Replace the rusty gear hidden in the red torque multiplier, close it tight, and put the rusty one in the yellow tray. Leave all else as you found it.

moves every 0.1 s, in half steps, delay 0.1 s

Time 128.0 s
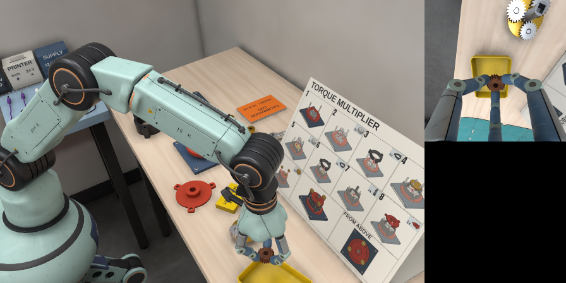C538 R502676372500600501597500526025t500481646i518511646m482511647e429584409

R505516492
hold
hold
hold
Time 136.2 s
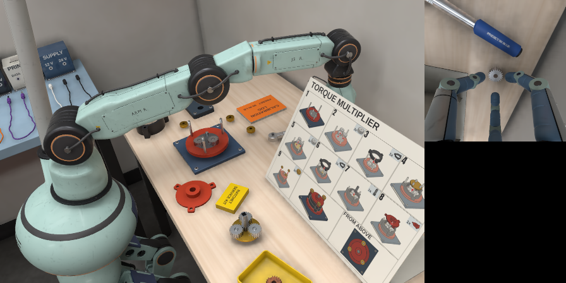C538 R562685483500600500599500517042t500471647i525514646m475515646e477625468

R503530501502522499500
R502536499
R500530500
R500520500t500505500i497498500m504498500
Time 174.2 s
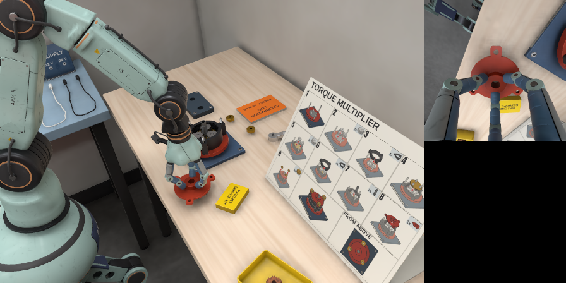C538 R458682441501600500590499543032t500476646i521512647m480512646e397558441

R507426542
R516424572500498500500
R521434595
R523448608501498502500
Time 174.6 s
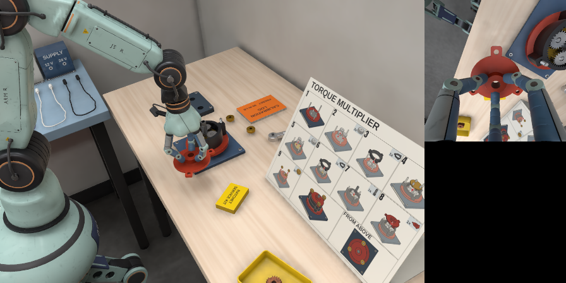C538 R460667453501600500590499544031t500476646i521512646m480512646e389555442

R524460612
R524468616503498501500
R521482607502498499500
R517496590502498499500
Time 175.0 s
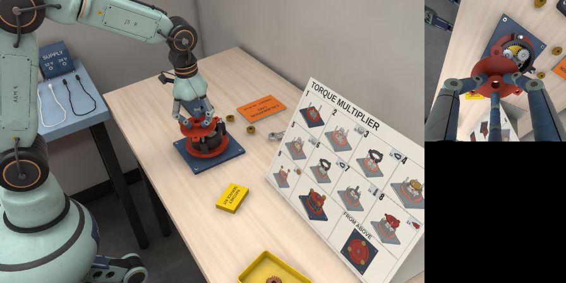C538 R465659477500600499589500545031t500476646i521512646m480512646e392557446

R513508560
R509516530
R504512510
hold
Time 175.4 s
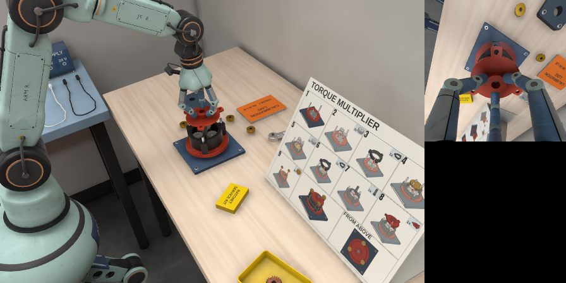C538 R467661488500600500589500546031t500476646i521512646m480512646e398560451

hold
hold
R491502496507498489500
R483508492513498476500
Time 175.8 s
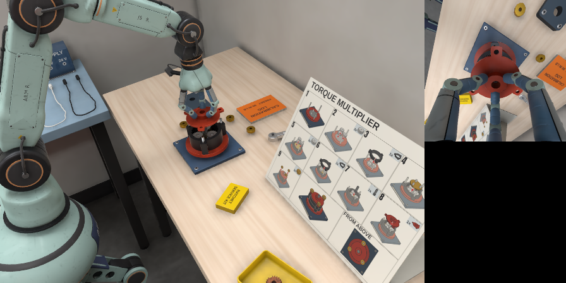C538 R467662488502600501589498546031t500476646i521512646m480512646e398560452

R481508493515498470500
R488506496514498473500
R493504497508500483500
R499504498
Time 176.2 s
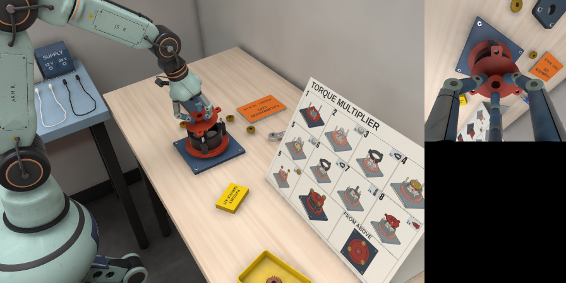C538 R464664487521597511586476546031t500476646i521512646m480511646e388555447

R500504500t500525487i468479477m532484479
hold
R500498500
R503496501
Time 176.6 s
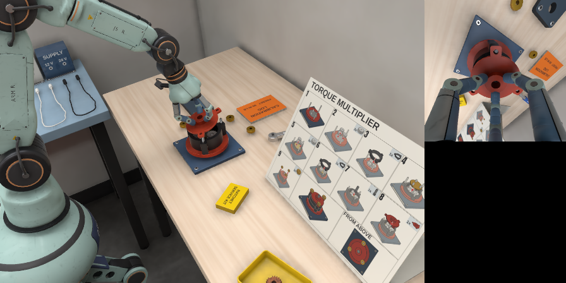C538 R465665487522597511586475545031t500476646i521512647m480512646e387555446

R504496502
R505498504
R504498502497500507500
R504498502494500513500
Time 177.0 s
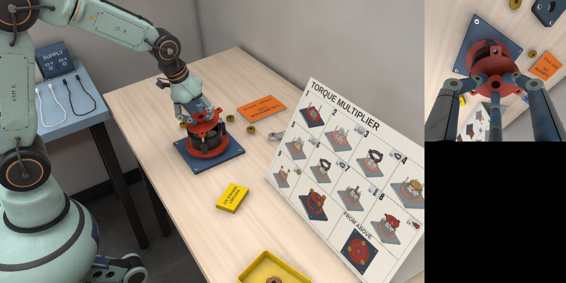C538 R466666488521597511586476545031t500476646i521512647m480512646e388556447

R505500501492500517500
R505502501490500518500
R507502503489500521500
R505500504491500520500
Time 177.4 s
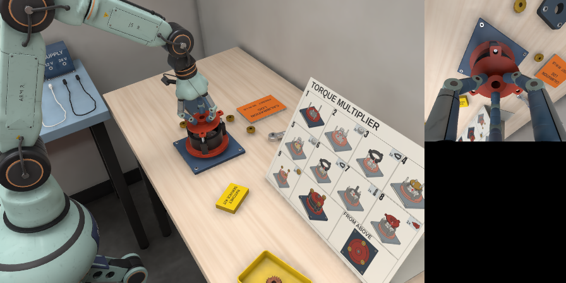C538 R466666488508600504588491547031t500476646i521512647m480512646e394558450

R503500501493500511500
R499500498498500504500
R497500499
hold
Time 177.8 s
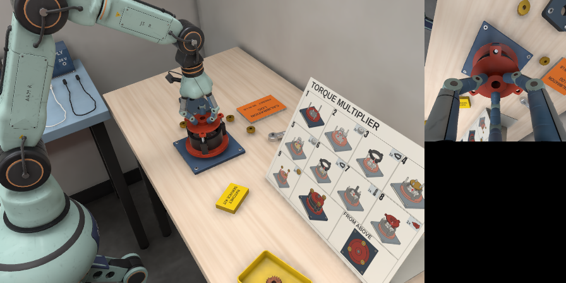C538 R466667488500600500588500547031t500476646i521512647m480512646e399561453

hold
R500498500500502500500
R500500500500504500500
R500502500
R500504500500502500500
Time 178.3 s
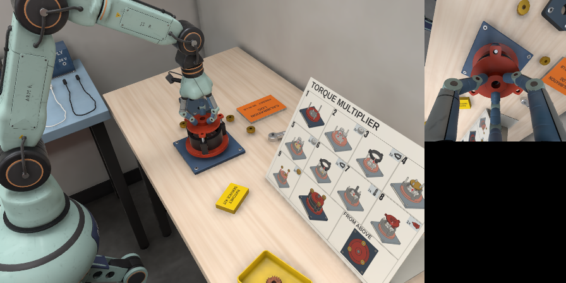C538 R467668488500600500589500545031t500476646i521512647m480512646e400561453

R500506500
R500504500
R499500498
R499498498
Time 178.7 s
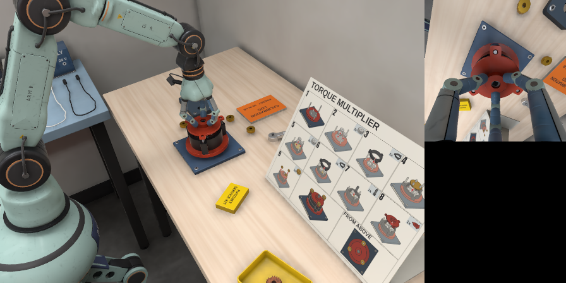C538 R467669488500600500589500545031t500476646i521512647m480512646e400562453

hold
hold
R500506500
R500514500
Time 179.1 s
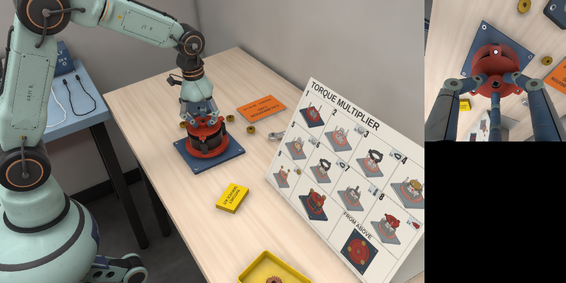C538 R467670488500600500589500545031t500476646i521512647m480512646e400562453

R500514500
R500514500t500519492i474485485m524486486
Rt500507497i490494496m509495496
Rt500499500i501500500m499501500
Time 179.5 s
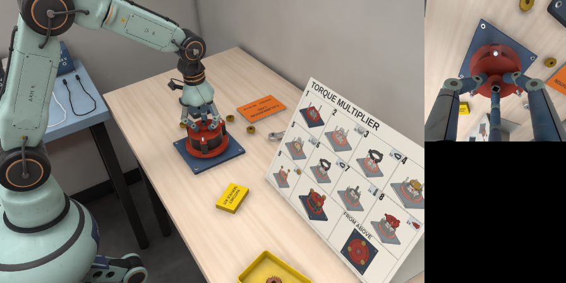C538 R467673488500600500589500545032t500476646i521512647m480512646e402563454

Rt500497500i503501500m498502500
Rt500496500i504502500m496502500
Rt500493500i506504500m494503500
Rt500495500
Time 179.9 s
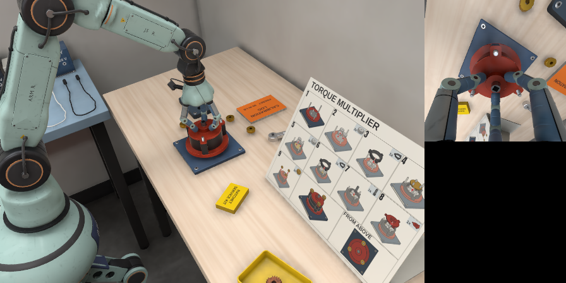C538 R467673488500600500589500545040t500472646i525514647m477514646e402563454

Ri502502499
R500498500
R500486500i499500500
R500472500500498500500t500504500i496498500m503498500
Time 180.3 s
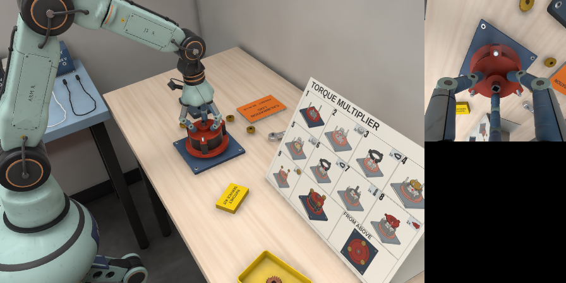C538 R467673488500600500589500545048t500468646i528516646m472516646e402563454

R499458503500494500500
R502452508500488500500t500504500i496498500m503498500
R515462528500476500500t500503499i496498499m504498499
R530482552498466501500t500511496i486492494m514492494
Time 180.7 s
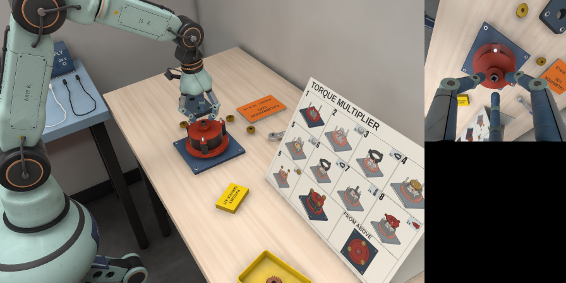C538 R467663490501600500586499551040t500472646i524514646m475514646e399561452

R544506576498454501500t500504499i495497498m505497498
R552528593500442500500t500511496i486492494m514492494
R554546596500438500500t500494503i508504504m493504504
R551558591500438500500
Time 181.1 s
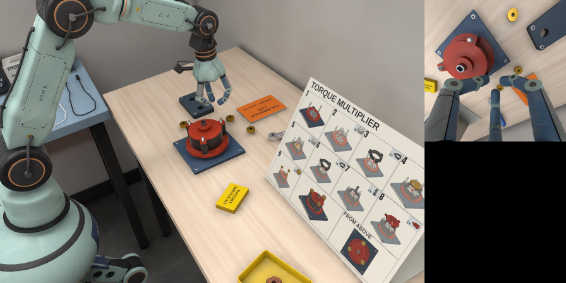C538 R477666507500600499561501579016t500482643i513508642m487508642e408568461

R541568575502442499500
R530572557502448499500
R517558532502464499500
R507542512502478499500
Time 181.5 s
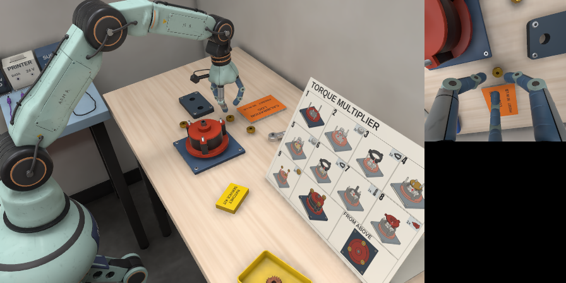C538 R485681522499600499524501597037t500473647i523513647m477514647e420584473

R503520501
R500506500501496497500
R500500500
hold
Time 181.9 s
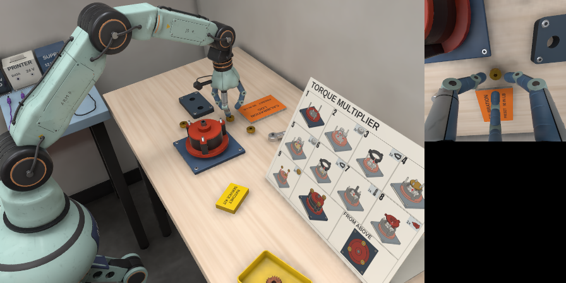C538 R485684523501600500517500599038t500473647i523513647m477514647e422586475

hold
hold
R500510500
R497522499501502502500
R497534499
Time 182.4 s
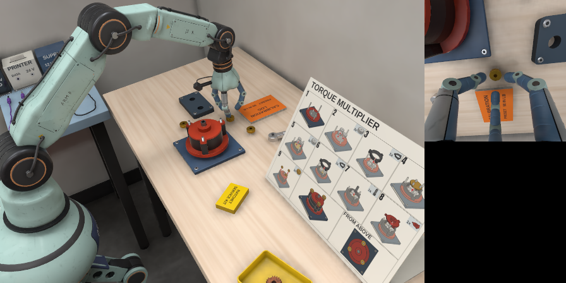C538 R485686523501600500517500599038t500473647i523513647m477514647e422586475

R500536500500500500500
R501528502
R500518500
hold
